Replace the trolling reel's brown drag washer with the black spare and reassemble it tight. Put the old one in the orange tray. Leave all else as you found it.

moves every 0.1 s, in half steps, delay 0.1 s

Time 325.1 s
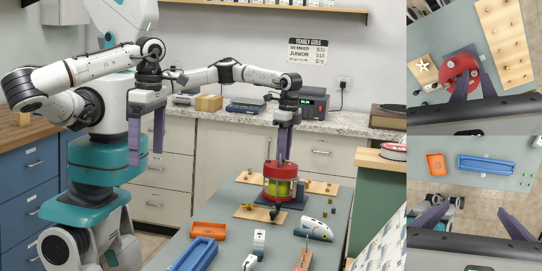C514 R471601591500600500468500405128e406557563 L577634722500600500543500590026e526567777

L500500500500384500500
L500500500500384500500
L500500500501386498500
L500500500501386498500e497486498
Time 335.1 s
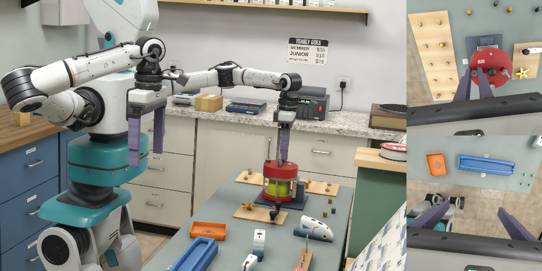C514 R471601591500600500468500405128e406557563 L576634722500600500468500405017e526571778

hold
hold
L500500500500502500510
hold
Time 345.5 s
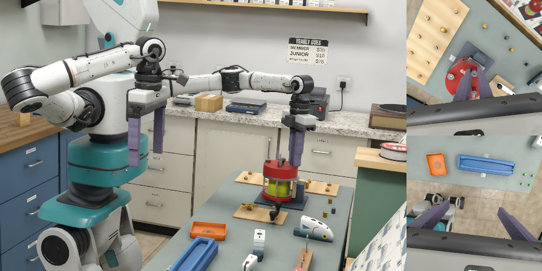C514 R471601591500600500468500405128e406557563 L584633708500600500535500406017e531573761

L498504499500608500510
L498504499499568502500
hold
L500502500500504500500
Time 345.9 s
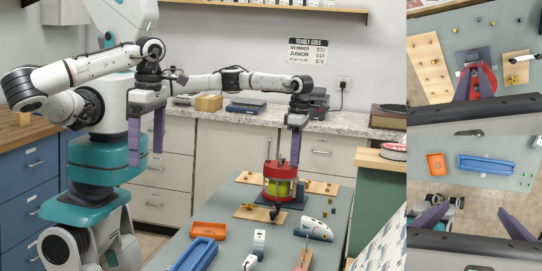C514 R471601591500600500468500405128e405557563 L584633708500600500466500406018e531573761

hold
hold
hold
L501496498500450500500
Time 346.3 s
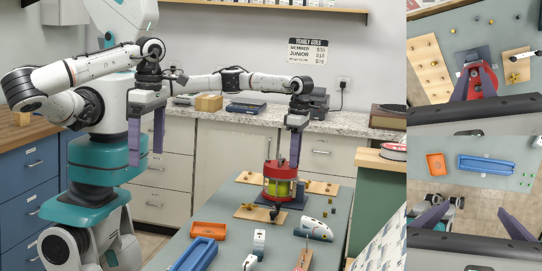C514 R471601591500600500468500405128e405557563 L583634708500600500462500408027e531573761

L500494500500402500500
L500496500500386500500
L502500501500384500500
L500500500500386500500e498490499
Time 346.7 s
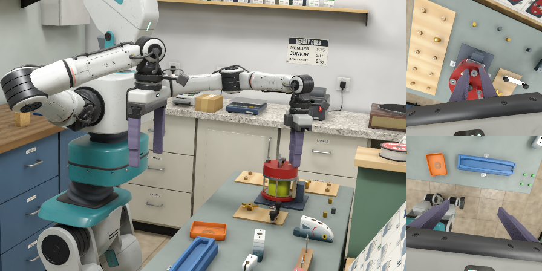C514 R471601591500600500468500405128e405557563 L584633708500600500531500405027e531572761

L500500500500386500500
L500500500500384500500
L500500500500384500500
L500500500500386500500
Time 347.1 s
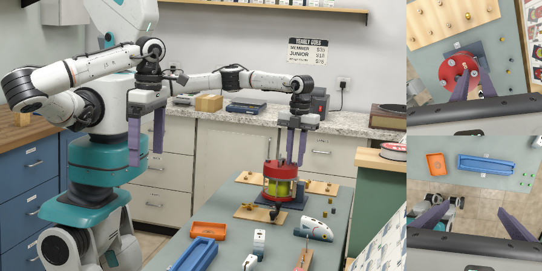C514 R471601591500600500468500405128e406557563 L584633708500600500588500453027e531571761

L500500500500386500500
L500500500500384500500
L500500500500384500500
L500500500501386498500
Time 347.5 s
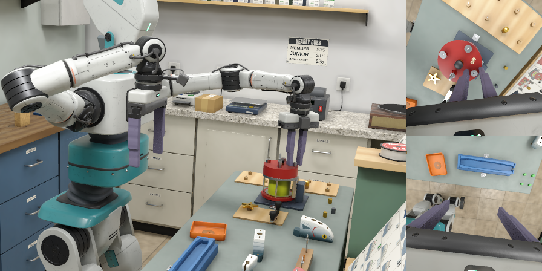C514 R471601591500600500468500405128e406557563 L584633708499600500587500549027e530571760

L500500500501386498500
L500500500500384500500
L500500500498384499500e499488502
L500500500500386500500
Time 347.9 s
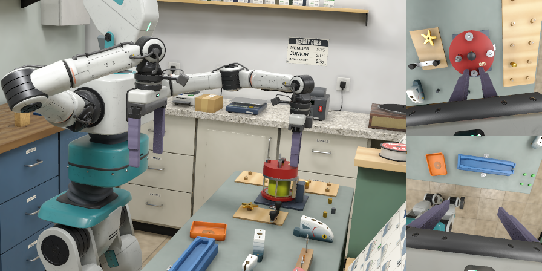C514 R471601591500600500468500405128e406557563 L584633708500600500518500598027e530570760

L500500500500386500500
L500500500500384500500
L500500500500384500500
L500500500500384500500
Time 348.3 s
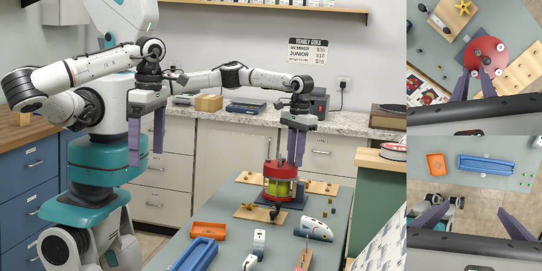C514 R471601591500600500468500405128e406557563 L584633708500600500435500576027e530568760

L500500500500386500500
L500500500500386500500
L500500500500392500482
L500500500500434500500
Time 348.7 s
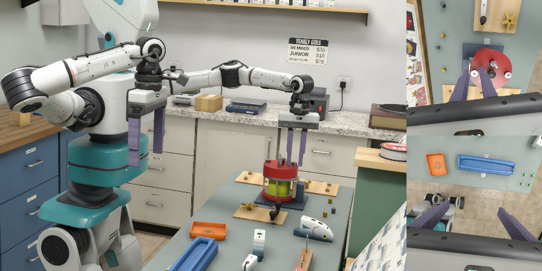C514 R471601591500600500468500405128e406557563 L584633708500600500400500509027e530568761

L500500500500478500500
hold
hold
hold
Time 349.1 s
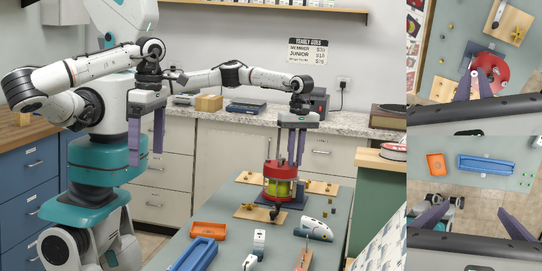C514 R471601591500600500468500405128e406557563 L584633708500600500402500480017e530567760

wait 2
L500500500500550500500
L500500500500598500500
L500500500500612500500
L500500500500614500500e500498500
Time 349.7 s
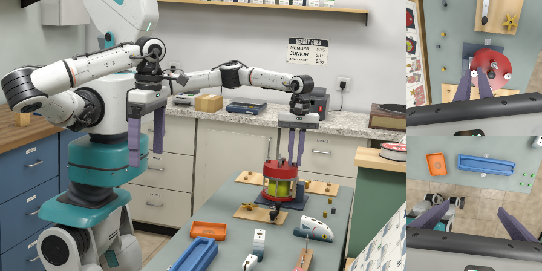C514 R471601591500600500468500405128e406557563 L584633708500600500401500517017e530568761

L500500500500616500500
L500500500500616500500
L500500500500616500500
L500500500500616500500
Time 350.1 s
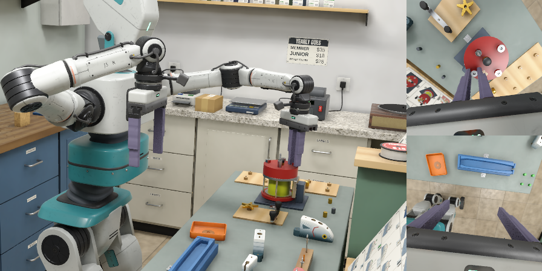C514 R471601591500600500468500405128e406557563 L584633708500600500450500587017e530568761

L500500500500614500500
L500500500500614500500
L501500498500616500500
L501500498500616500500
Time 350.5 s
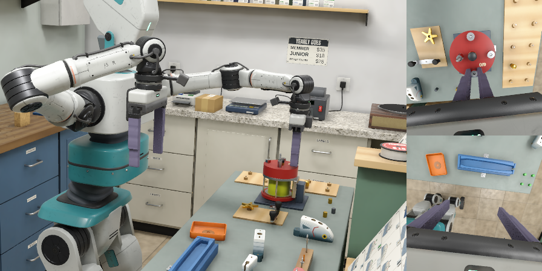C514 R471601591500600500468500405128e406557563 L584633708500600500535500594017e530570761

L501500498500614500500
L501500498500614500500
L501500498500616500500
L501500498500616500500
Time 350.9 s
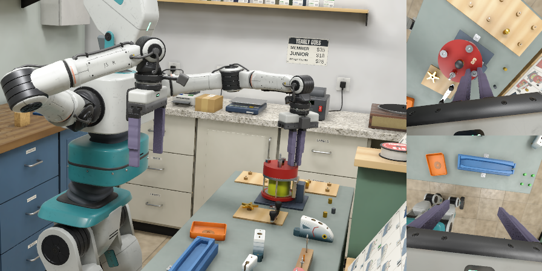C514 R471601591500600500468500405128e406557563 L584633708500600500595500532017e531571761

L501500498500616500500
L501500498500616500500e497494501
L501500498500614500500
L500500500500614500500
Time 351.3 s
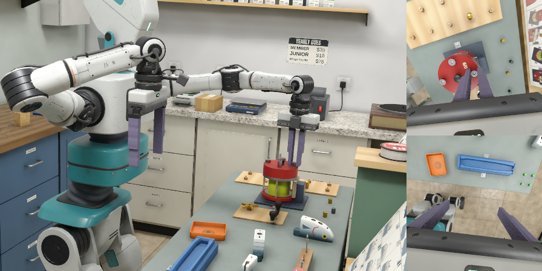C514 R471601591500600500468500405128e406557563 L584633708500600500585500447017e531571761

L500500500500616500500
L500500500500616500500
L500500500500616500500
L500500500500608500510
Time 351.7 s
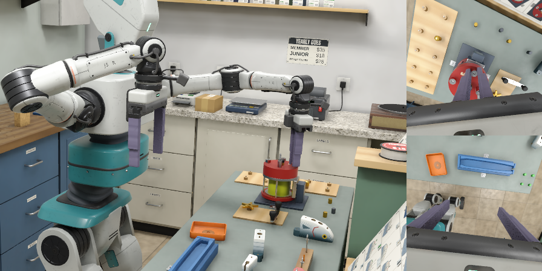C514 R471601591500600500468500405128e406557563 L584633708500600500513500401017e531572761

L500500500500566500500
L500500500500522500500
hold
hold
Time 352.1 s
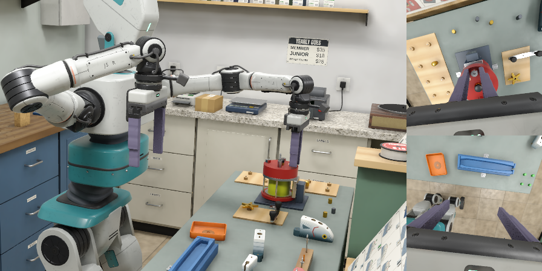C514 R471601591500600500468500405128e406557563 L584633708500600500462500408027e531573761

hold
L500500500500450500500
L500500500500402500500
L498500499500386500500
L498500499500384500500
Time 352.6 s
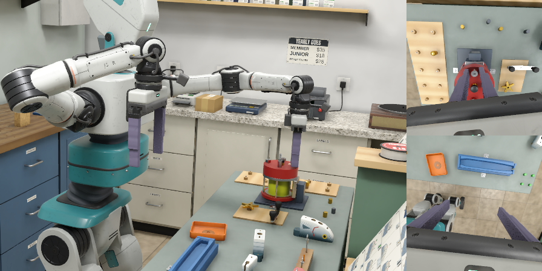C514 R471601591500600500468500405128e406557563 L584633708500600500498500400027e531573761

L500500500500384500500
L502500501500386500500e498488499
L500500500500386500500
L500498500498384499500
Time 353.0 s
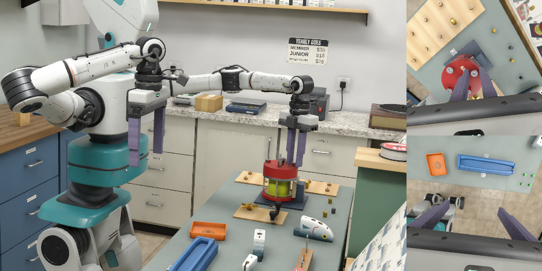C514 R471601591500600500468500405128e406557563 L584633708500600500568500427027e531571761

L500500500498384499500
L500500500500386500500
L500500500500386500500
L500500500500384500500
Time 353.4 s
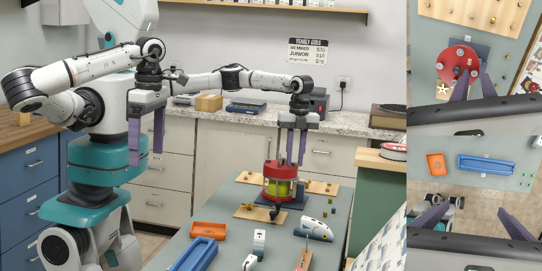C514 R471601591500600500468500405128e406557563 L584633708500600500599500517027e530571761

L500500500500384500500
L500500500500386500500
L500500500500386500500
L500500500500384500500
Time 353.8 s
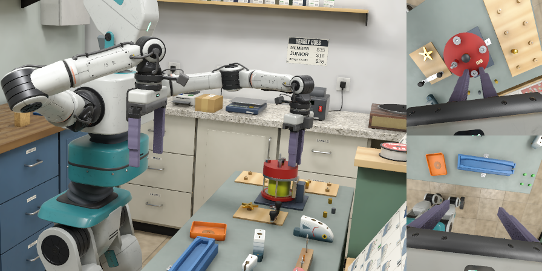C514 R471601591500600500468500405128e406557563 L584633708500600500549500587027e530570760

L500500500500384500500
L500500500500386500500e497488501
L500500500501386498500
L500500500501384498500
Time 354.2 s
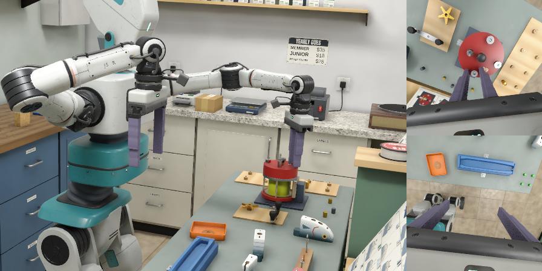C514 R471601591500600500468500405128e406557563 L584633708500600500464500593027e530569761

L500500500500384500500
L500500500500386500500
L500500500500386500500
L500500500500392500481
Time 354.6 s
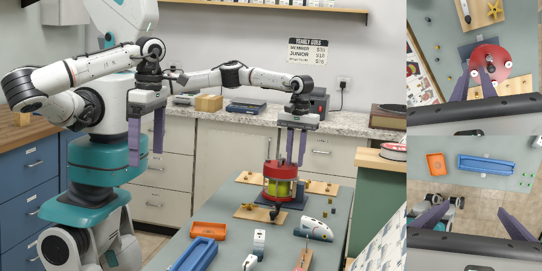C514 R471601591500600500468500405128e406557563 L584633708500600500405500531027e530568760

L500500500500434500500
L500500500500478500500
hold
hold
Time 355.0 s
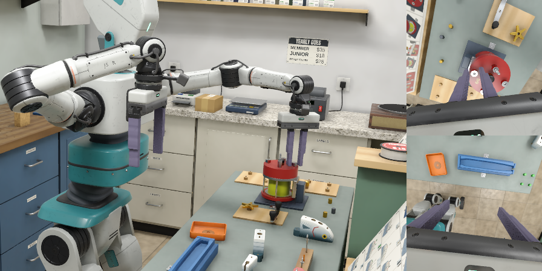C514 R471601591500600500468500405128e406557563 L584633708500600500402500480027e530567760

hold
hold
hold
L500500500500548500500
L500500500500598500500
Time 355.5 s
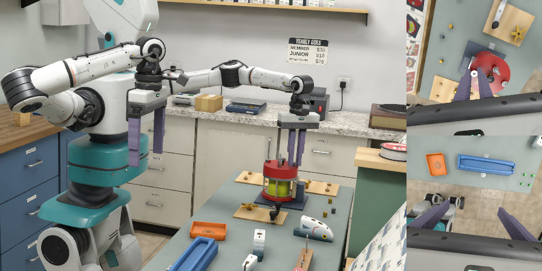C514 R471601591500600500468500405128e406557563 L584633708500600500401500485017e530567760

L500500500500614500500
L500500500500614500500
L500500500500616500500
L500500500500616500500
